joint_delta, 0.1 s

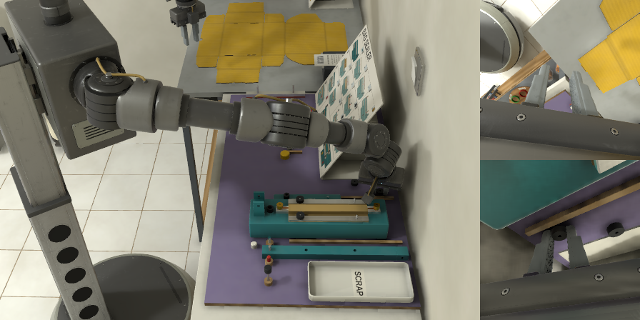R joints 81 36 -125 40 -29 34 -105, 696 -450 829, 31 29 -91, -68 74 1, 19. L joints -60 143 39 107 -54 14 71, 510 340 985, 0 0 -100, 99 11 0, 28. Torso joints 771. Base. Camera -154 -1331 1973, 33 68 -65, 88 -48 -6

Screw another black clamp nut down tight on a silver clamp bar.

R528519498540484489495481 L501499500501500499501500 B500500500
